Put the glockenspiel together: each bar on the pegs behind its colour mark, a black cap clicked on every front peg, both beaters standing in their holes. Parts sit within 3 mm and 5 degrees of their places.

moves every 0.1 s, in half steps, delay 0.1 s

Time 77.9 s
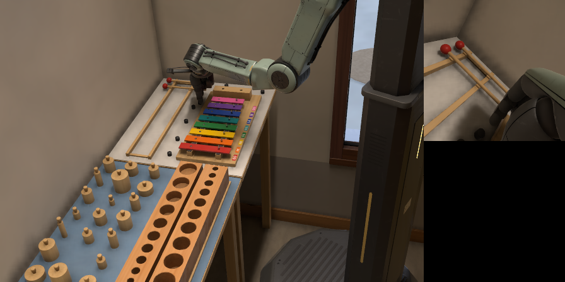C537 R461759666500600502506498600013t520533648i521578650m508553590r486549579e534693585

R498520501t500500501i500499500
R502512499t500499500i500501500
R500506500t500504499i500496499m500500499r500500499
Rt500501500i500500501m500500501r500500501
Rt500503500i500499500m499500500r500500501
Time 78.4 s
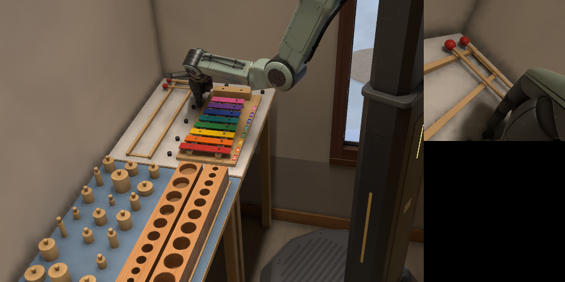C537 R460764666500600502506498600010t520535648i521576649m508553589r486549579e532693586

Rt501506499i501495499m500500498r500500498
Rt500499500i499500500m499500500r500500499
Rt500500501i500499501m500500501r500500501
Rt499501501i500499501r500500501
R500498500i501496500r500500501
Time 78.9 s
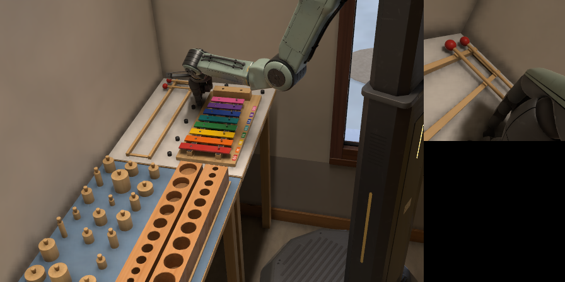C537 R460764666500600502506498600006t520538648i521574650m508552589r486548579e532693586

Rt500505500i501495500
Rt500502499i500497499m500500499r500500499
Rm500500497r500500498
Rt500503499i500497499r500500497
R500498500m500500497
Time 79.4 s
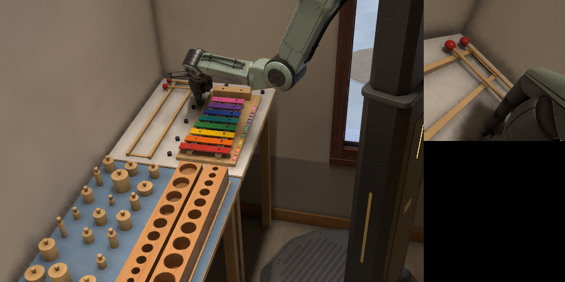C537 R460764666500600502506498600002t519540648i521571650m508553588r486549579e532693586

R500496500r500500498
R500492500
R500484500
R500472500
R505452497
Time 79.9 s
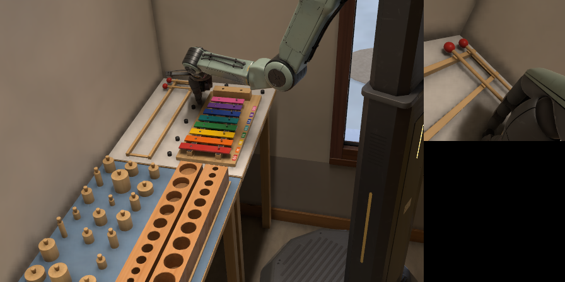C537 R460762666500600502506498600002t519541649i521570650m508553586r486549576e533693585

R515430494
R537432484
R568458470
R588482461
R595496457
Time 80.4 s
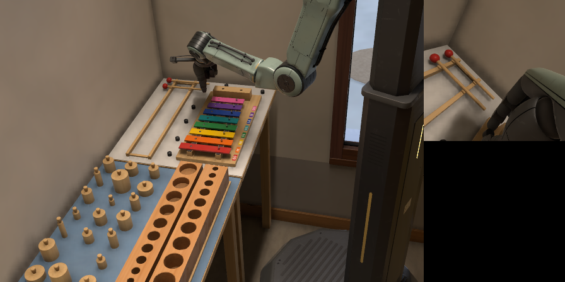C537 R468747663500600503506498600002t519541649i521570650m508553586r486548576e541696580

R595502457
R592504459
R573508467
R542520481
R517522493
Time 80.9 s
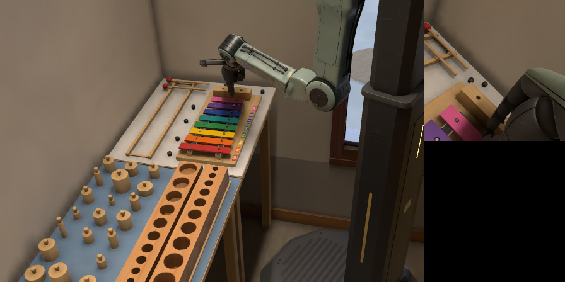C537 R492747652499600502506498600002t519541649i521570650m508553586r486548576e561699565

R504512498
hold
hold
hold
R500504500
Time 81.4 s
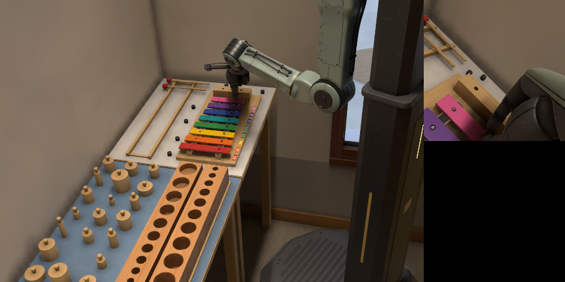C537 R495750651500600502506498600002t519541649i521570650m508553586r486548576e563699564

R501508502
R501510502
R500510500
hold
R500502500
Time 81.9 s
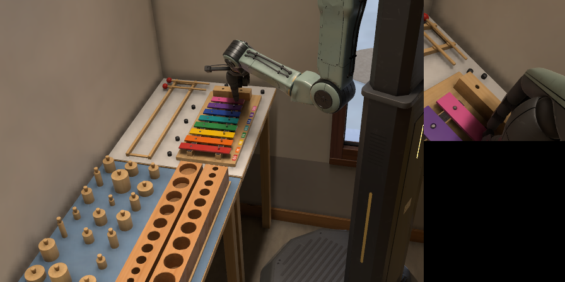C537 R495752651500600502506498600002t519541649i521570650m508553586r486548576e563699564

hold
hold
R500502500t500502500i500498500
R500504500t500501500i500499500
R500504500t500499500i500501500
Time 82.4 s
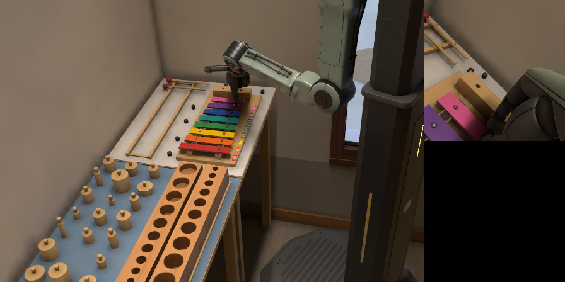C537 R495752651500600502506498600002t519541649i521570650m508553586r486548576e563699564

R500502500
R500502500t500499500i500501500
Rt500499500i500502500
R500498500t500497500i499504500
R500494500t500493500i499507500m500500501r500500501
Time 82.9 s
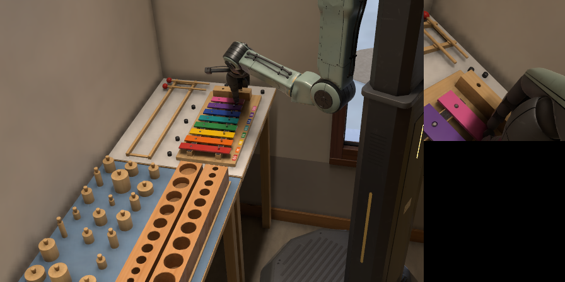C537 R495753651500600502506498600004t519539649i521572650m508553586r486548576e563699564

R500482500t501493500i499508500m500500502r500500502
R494470501m500500502r500500503
R462472505t500498500m500500502
R427480513m500500502
R407492517r500500501
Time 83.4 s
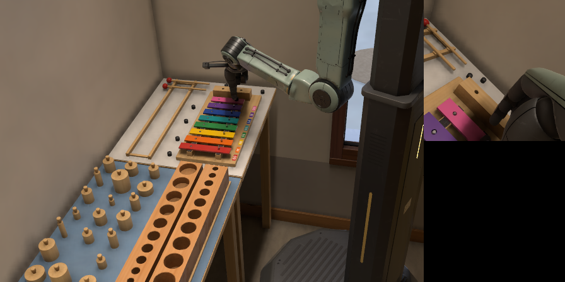C537 R491747651500600502506498600016t520532649i520580650m508553588r486548579e561699566

R400502518
R398506517
R403510514
R423528513
R446546509
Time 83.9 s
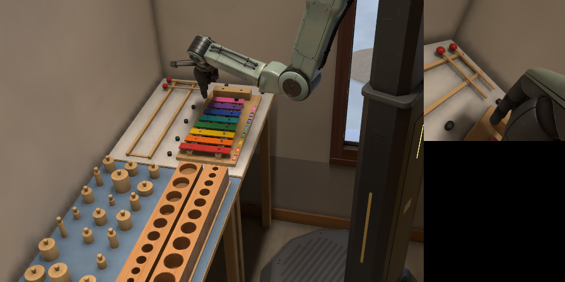C537 R465748656501600502506498600016t519532649i520581650m508553589r486548580e540696579

R472546504
R491536500
R500520500
R503508501
hold
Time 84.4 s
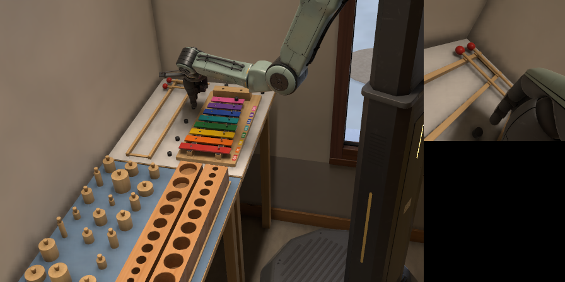C537 R457758657500600502506498600016t519532649i520581650m508553589r486548580e533694582

R502500499
R500500500t500503500i500497500
R492508507t500502500i500498500
R484516513t501506499i501494499m500500499r500500499
R487522509t500501500i500498500m500500501r500500501
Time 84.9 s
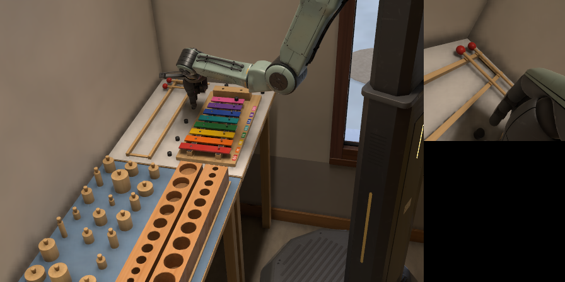C537 R456759658500600502506498600013t519534649i521579650m508553589r486548580e532693582

R496524502t500502499i500497499m500500501r500500501
R502518499t500505499i500494499m500500498r500500498
R502508499t500499500i500499500m499500500r500500499
Rt500503499i500497499m500500499r500500499
Rt500498501i500503501m500500501r500500501
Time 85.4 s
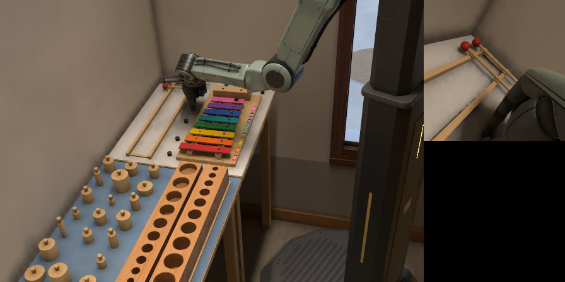C537 R455764659500600502506498600007t520537648i521573650m508553589r486548579e530692584

Rr500500501
Rm500500501
Rt500501500i500499500
Rt500505500i500495500
Rt500505500
Rt499505500i500495500
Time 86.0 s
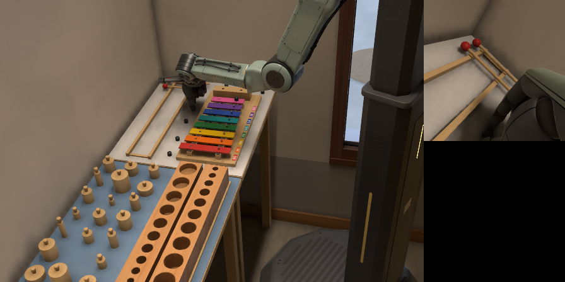C537 R455764659500600502506498600005t520539649i521573650m508553590r486548580e530692584

Rt500502499
Ri500497499m500500498r500500498
Rt501503499i501496499m500500497
Rm500500497r500500497
R500498500m500500498
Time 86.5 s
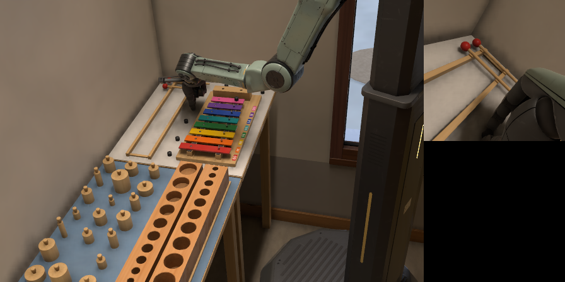C537 R455764659500600502506498600002t520540648i522570650m508553587r486548578e530692584

R500492500
R500488500
R500482500
R500472500
R504448498
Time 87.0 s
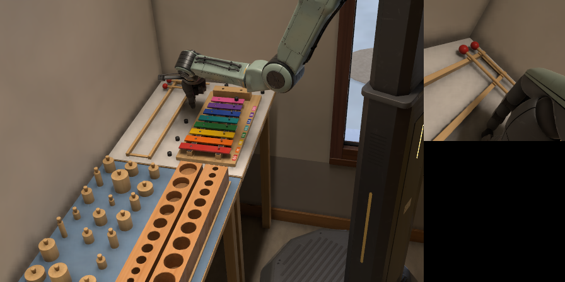C537 R455760659500600502506498600002t520541648i522570651m508553586r486548576e531693583

R512430493
R538440482
R566462471
R580482463
R585496460
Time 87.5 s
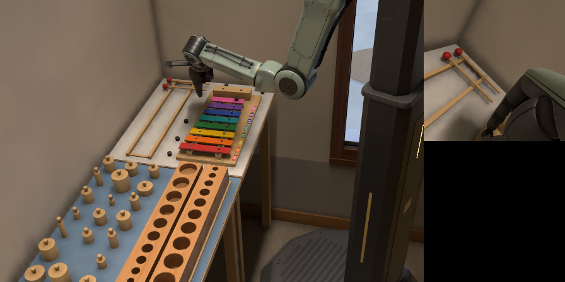C537 R465746654500600502506498600002t520541648i522570651m508553586r486548576e539696579

R587502459
R587502459
R582504462
R574506464
R547514477
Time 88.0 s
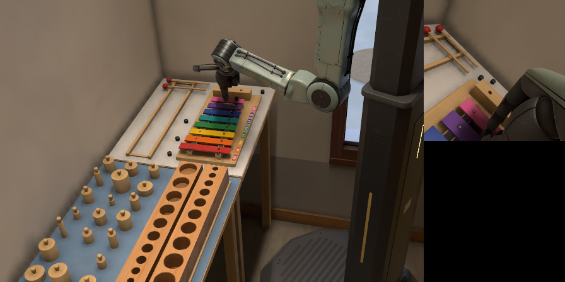C537 R488747643500600502506498600001t520541648i522570650m508553586r486548576e560699566

R522520490
R506516499
R500506500
hold
hold
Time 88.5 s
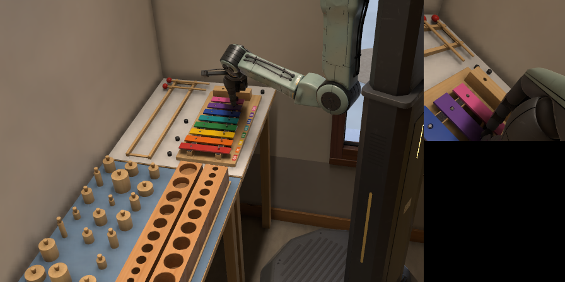C537 R493750641500600502506498600001t520541648i522570650m508553586r486548576e567699562

R500502500
R500506500
R500510500
R502512499
hold
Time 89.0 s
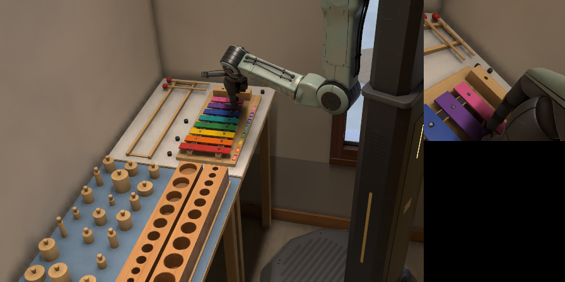C537 R493751641500600502506498600001t520541648i522570650m508553586r486548576e567699562

hold
hold
R500502500t500501500i500499500
R500504500t501500500i500499500
R500504500t500499500i500501500
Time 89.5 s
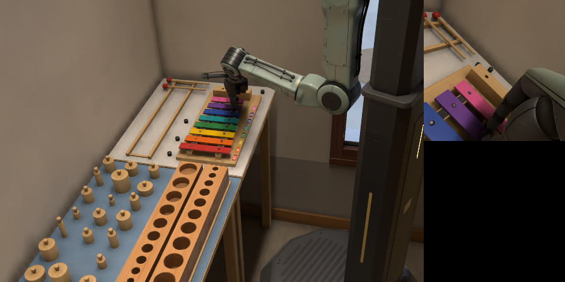C537 R493752641500600502506498600002t520541649i522570651m508553586r486548576e567699561

hold
R500502500t500499500i500502500
Rt500498500
R500500500t500495500i499505500
R500494500t500492500i499509500m500500502r500500502
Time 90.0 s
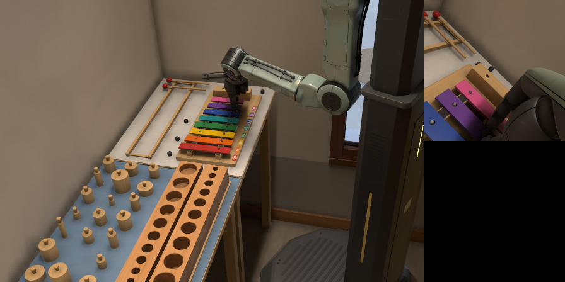C537 R493752641500600502506498600005t520539649i522572651m508553586r486548576e567699561

R498480501
R491468500t500497500m500500502r500500503
R458470494t500499500i499502499m500500502
R421482489
R398496485
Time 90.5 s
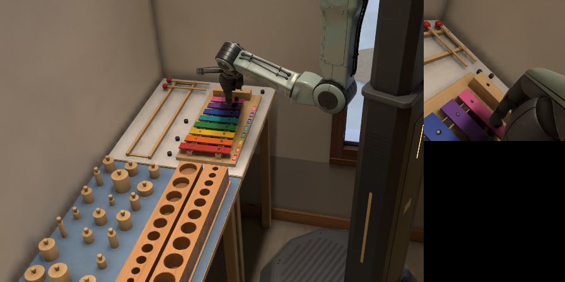C537 R487747640500600502506498600016t520532649i521580650m508553589r486548579e564699563

R391504485
R393506484
R397508483
R414526485
R437544489
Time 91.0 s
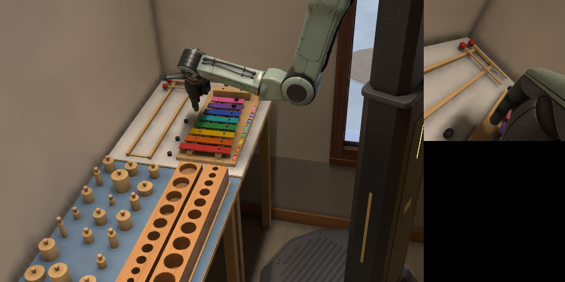C537 R458748636501600503506497600016t520532649i520580650m508553590r486548580e542697572

R466546496
R490538499
R502522499
R503506501
hold
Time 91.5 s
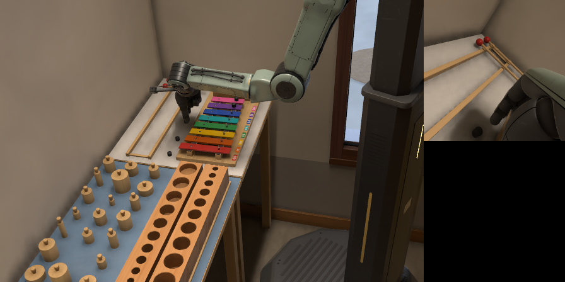C537 R451758634500600502506498600016t520531649i520580650m508553590r486548580e535695574

hold
R492510507t500502500
R484518513t500505500i500497500
R487522509
R495524503498500501500i501497500
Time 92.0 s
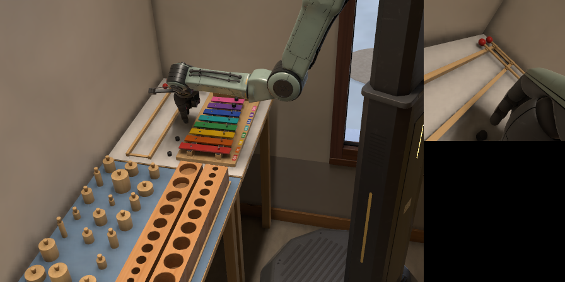C537 R449760636500600502506498600013t520535649i520579650m508553590r486548580e533694575

R500518500i500499500
R500506500t500505499i500495499m500500498r500500498
R500502500t499500500i500499500m500499500r500500501
Rt500502500i500498500r500500501
Rt501506499i501495499m500500498r500500498
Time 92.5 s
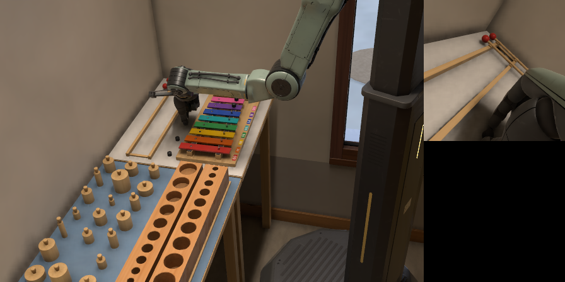C537 R449764636500600501506499600007t520538648i521575649m508552589r486548579e532694576

Rt500499500i500502500m500501500r501500500
Rt500499501i500502501r500500501
Rt499501501i499500501m500500502
Rt500504500
Ri500495500
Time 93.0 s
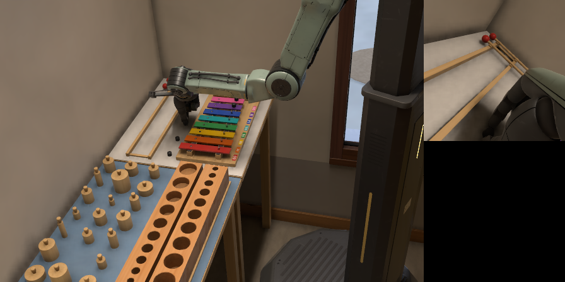C537 R449764636500600501506499600005t519540649i521575650m508553589r487548580e532694576

Ri501495500
Ri500499500r500500499
Rt500502499i500499499m500500498r500500498
Rt500504499i500498499m500500497r500500497
R502496499m500500497r500500497
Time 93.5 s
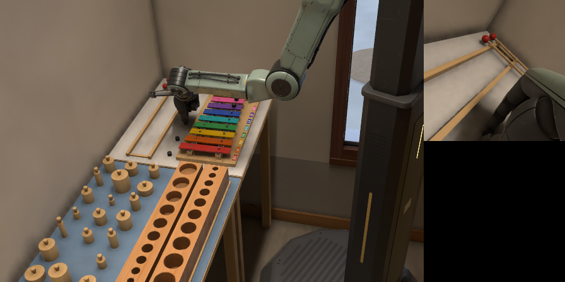C537 R449764636500600501506499600001t520542648i521572650m508553589r487548579e532694576

R502492499m500500498
R500488500
R500478500m500500499
R503462501
R513438499
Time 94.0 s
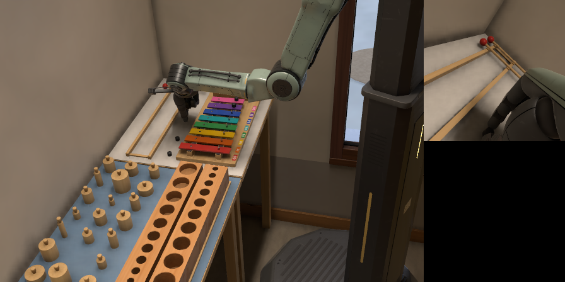C537 R449760636500600501506499600000t519543648i521572650m508553586r487548576e532694575

R532424496
R566444491
R595474486
R609494486
R610500488
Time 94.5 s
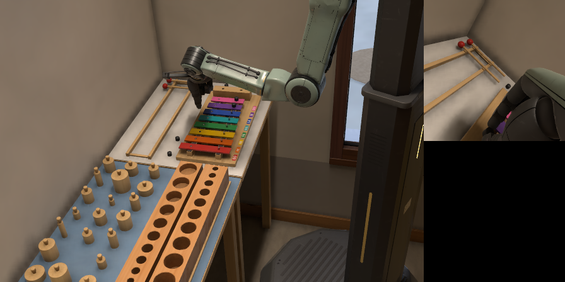C537 R466746634499600501506499600000t519543648i521572650m508553586r487548576e545698571

R607502487
R600504486
R569514489
R534522495
R511518499
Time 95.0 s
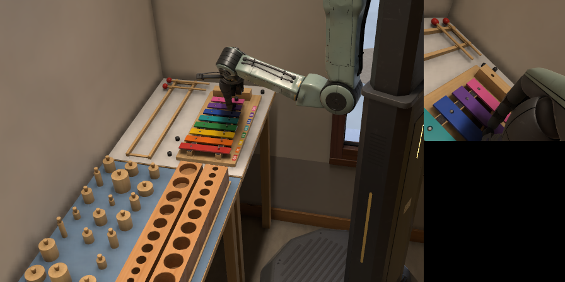C537 R490748631499600501506499600000t519543648i521572650m508553586r487548576e568699561

hold
R500500500
hold
hold
hold
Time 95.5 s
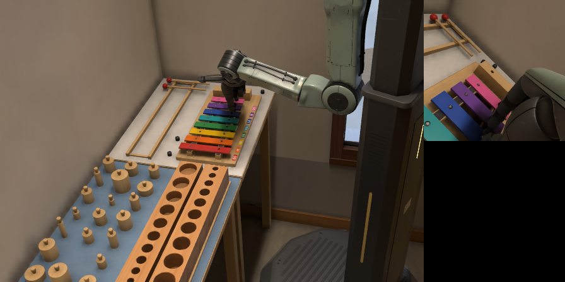C537 R491749631500600501506499600000t519543648i521572650m508553586r487548576e570699561

R499504498
R498508496
R501512497
R502510499
R500506500
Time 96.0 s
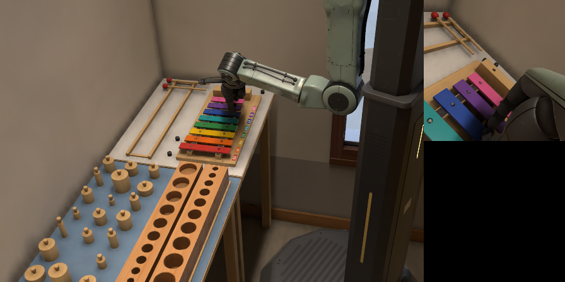C537 R491751631500600501506499600000t519543648i521572650m508553586r487548576e570699561

hold
hold
hold
R500502500t500501500i500499500
R500504500t500499500i500499500
R500504500i500501500
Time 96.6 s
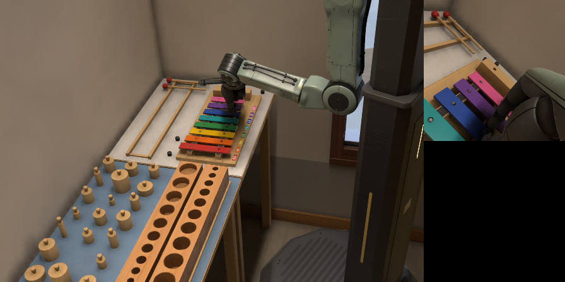C537 R490752631500600501506499600000t519543648i521572650m508553586r487548576e570699561

hold
R500502500t500499500i500502500
Ri500502500
R500498500t500495500i499505500
R500494500t500491500i499507500m500500502r500500502
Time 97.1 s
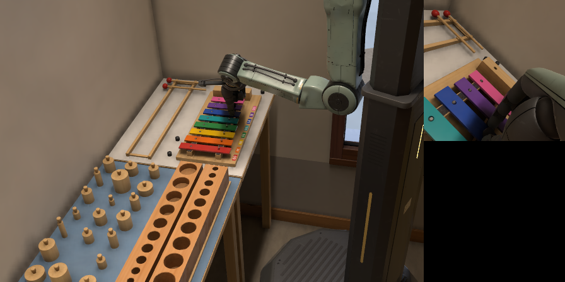C537 R490753631500600501506499600003t519541649i521574650m508553586r487548576e570699561

R500482500
R495470498m500500502r500500503
R466470484m500500502
R435478469
R414492460
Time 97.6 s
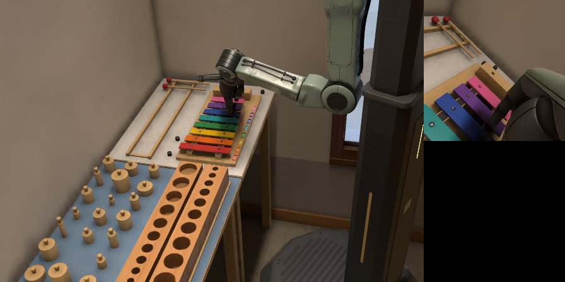C537 R488747629500600501506499600015t519533649i520581650m508553588r487548579e568699562

R407502455
R406504453
R407504455
R407506455
R411510458
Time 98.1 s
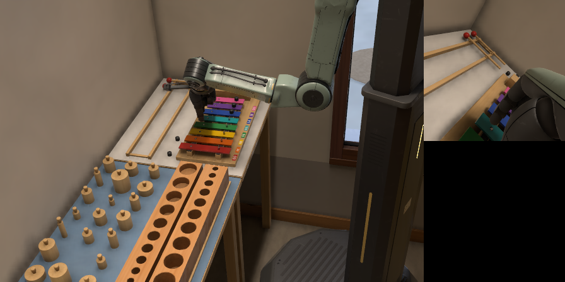C537 R463747617500600502506498600016t519532649i520581650m508553589r487548580e549698567

R429526466
R450542475
R474546487
R494536497
R503520501
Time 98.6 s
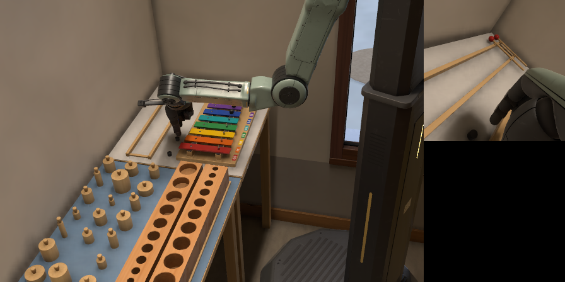C537 R446755609501600502506498600016t519532649i520581650m508553589r487548580e533695568

R503506501
hold
R500500500
R498502501t500502500i500497500
R490510508t500501500i500498500
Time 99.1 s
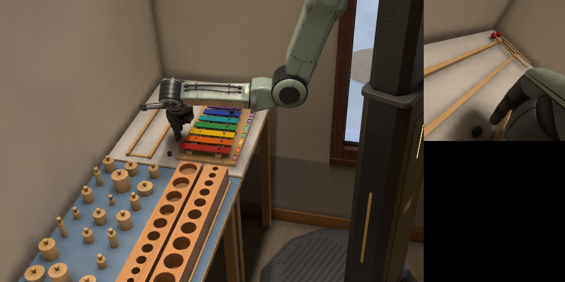C537 R446758609500600501506499600015t519532649i520581650m508553589r487548580e534695568

R483518511t501505499i501495499m500500499r500500499
R487522509502500499500t500501500i500498500m500500501r500500501
R496522505r500500501
R500516500t500503499i500495499m500500499r500500499
R500508500t500500501i500499500m499500500r500500499
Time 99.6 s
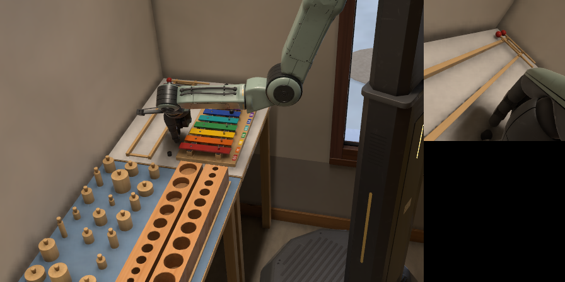C537 R443763611501600502506498600011t519535648i521577650m508553590r487548580e530694568

Rt500501500i500498500
Rt501504499i501495499m500500499r500500499
Rt500501500i500499500m500500501r500500501
Ri500502500m500500501
Ri500502501m500500501
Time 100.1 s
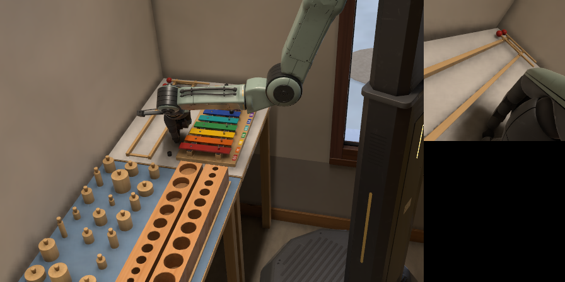C537 R443764611500600502506498600006t520538648i521573650m508553589r487548579e530694568

Rt500503500i500497500
Rt500505500i500496500
Rt500505500i500495500
Rt500504500
Rt500501499i500499499m500500499r500500499
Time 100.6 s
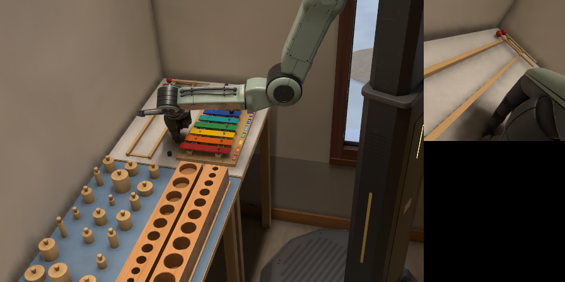C537 R443764611500600502506498600002t520541649i521571650m508553590r487548580e530694568

Rm500500497r500500497
R500500500
R500496500t500503500i500497500m500500497r500500497
R500492500
R502490499
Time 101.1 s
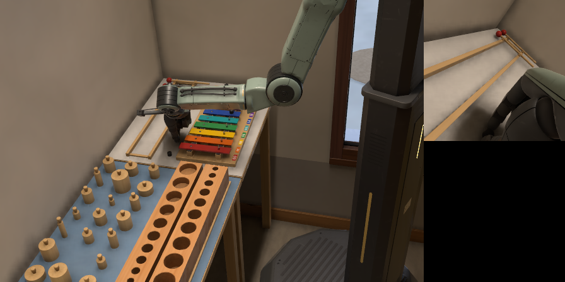C537 R443763611500600502506498600002t519541648i521571650m508553586r487548576e530694568

R500480500
R500466500
R508444502
R521428505
R550442512
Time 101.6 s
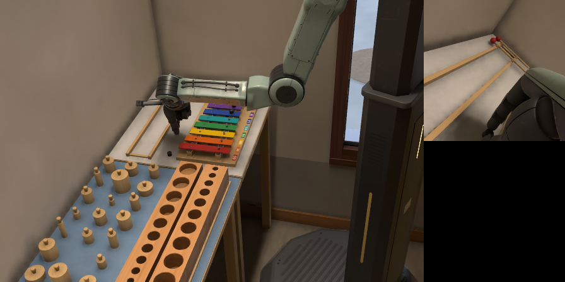C537 R444753611500600502506498600002t519541649i521570650m508553586r487548576e532695568

R579468518
R594488521
R599496523
R598500521
R597502522
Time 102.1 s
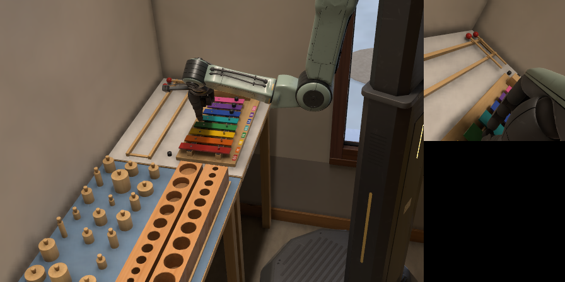C537 R467746616500600502506498600002t519541649i521570650m508553586r487548576e551699567

R594502521
R586504519
R558512514
R526520506
R507516501
